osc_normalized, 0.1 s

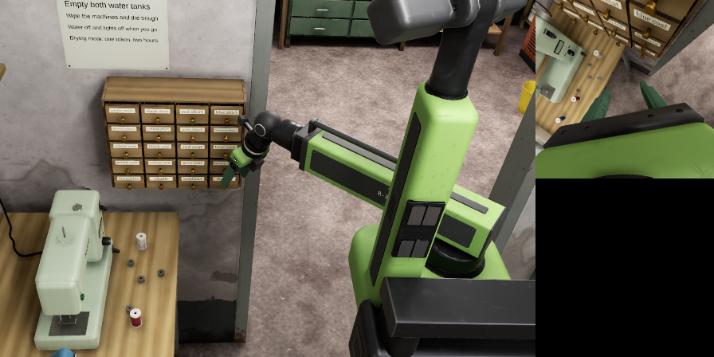R 444 495 375, 25 30 -92, 70 -71 -4, 65. Camera -859 529 1470, 76 -8 -64, -4 -100 8

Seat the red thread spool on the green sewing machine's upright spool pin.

[-0.098, 0.110, 0.020, 0.033, -0.029, 0.065, -0.12]
